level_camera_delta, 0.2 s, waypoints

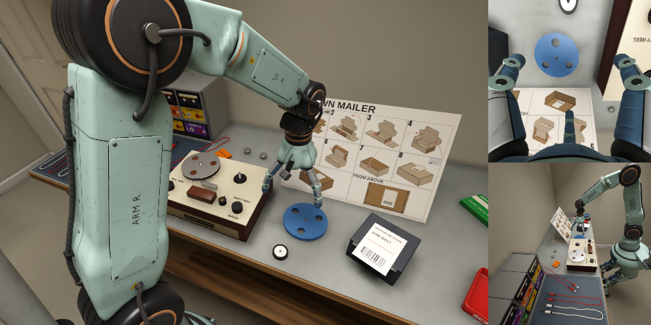R 94 493 468, 0 100 -1, -57 0 82, 142, tips 0 -80 147, 69 39 147, -69 40 147. Base. Camera 1454, -6 65 76, 100 8 0

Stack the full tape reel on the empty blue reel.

R395474555500500501500t500500500i500500500m501500500 B500500500
